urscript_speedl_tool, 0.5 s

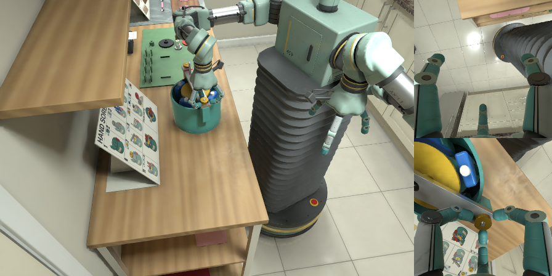R -29 727 816, 0 100 0, 32 1 -95, 38, tips 0 -27 133, 24 13 133, -23 13 132. L 326 592 545, 0 100 0, -48 0 88, 142, tips 0 82 147, 71 -41 147, -71 -41 147. Base. Camera 1780, -2 75 66, 100 3 0

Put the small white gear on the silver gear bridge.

speedl(in_tool([0.018, -0.088, -0.073, -0.01, 0.01, 0.27]), a=5) # right
rq_move(169) # right
set_thumb([0.000, -0.009, 0.000]) # right
set_index([0.008, 0.006, 0.000]) # right
set_middle([-0.008, 0.006, 0.000]) # right
speedl(in_tool([0.001, 0.000, 0.000, 0.00, 0.00, 0.00]), a=5) # left
rq_move(0) # left
set_thumb([0.000, 0.000, 0.000]) # left
set_index([0.000, 0.000, 0.000]) # left
set_middle([0.000, 0.000, 0.000]) # left
set_base([0.000, 0.000, 0.000])
